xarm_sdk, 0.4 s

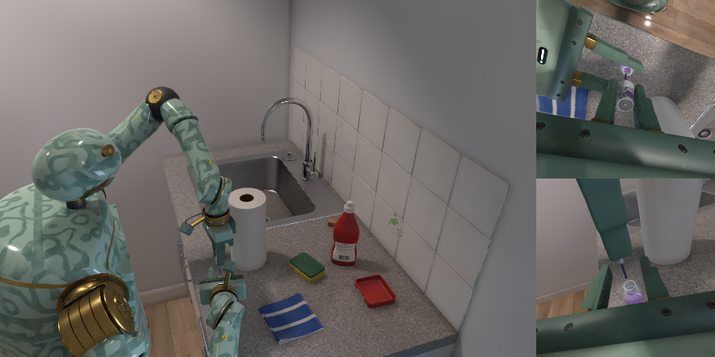R 362 10 101, 25 94 -25, 97 -26 0, 38. L 361 9 150, -1 -1 -100, 0 100 -1, 21. Base. Camera 122 -826 909, 36 78 -51, 91 -42 0
right.set_servo_cartesian([362.0, 10.3, 100.7, 179.7, -75.4, 75.4])
right.set_gripper_position(291)
left.set_servo_cartesian([361.3, 9.0, 150.4, -179.2, -0.4, 179.7])
left.set_gripper_position(159)
base.move(0.0, 0.0, 0.0)

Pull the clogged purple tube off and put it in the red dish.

right.set_servo_cartesian([361.7, 10.3, 100.5, 179.5, -75.4, 75.7])
right.set_gripper_position(0)
left.set_servo_cartesian([361.0, 8.8, 151.0, -179.2, -0.4, 179.7])
left.set_gripper_position(4)
base.move(0.0, -0.2, 0.0)
